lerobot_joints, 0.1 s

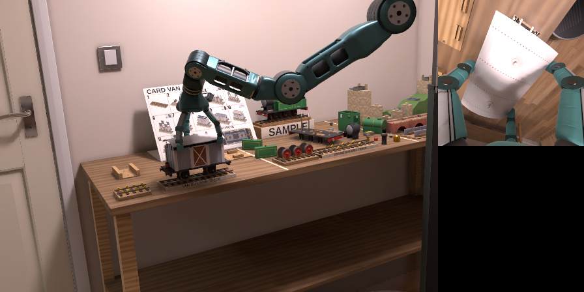R joints -7 52 63 -36 -96 -124, 653 5 137, 0 0 -100, -51 86 0, 132, tips 0 -76 153, 64 37 154, -64 37 153. Torso joints 633. Base. Camera 435 1319 436, 11 -97 -24, -99 -10 -7
{"j1.pos": -7.0, "j2.pos": 52.2, "j3.pos": 63.4, "j4.pos": -36.4, "j5.pos": -95.9, "j6.pos": -123.9, "grip.pos": 89, "thumb_x.pos": 0.0, "thumb_y.pos": -75.5, "thumb_z.pos": 152.9, "index_x.pos": 63.7, "index_y.pos": 36.8, "index_z.pos": 153.5, "middle_x.pos": -63.6, "middle_y.pos": 36.7, "middle_z.pos": 153.4, "t1.pos": 633.0, "forward.pos": 0.0, "left.pos": 0.0, "turn_left.pos": 0.0}

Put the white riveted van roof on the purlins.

{"j1.pos": -7.0, "j2.pos": 52.2, "j3.pos": 62.9, "j4.pos": -36.4, "j5.pos": -95.5, "j6.pos": -123.7, "grip.pos": 79, "thumb_x.pos": 0.0, "thumb_y.pos": -68.8, "thumb_z.pos": 154.3, "index_x.pos": 61.5, "index_y.pos": 31.7, "index_z.pos": 153.9, "middle_x.pos": -61.4, "middle_y.pos": 31.6, "middle_z.pos": 153.8, "t1.pos": 633.0, "forward.pos": 0.0, "left.pos": 0.0, "turn_left.pos": 0.0}
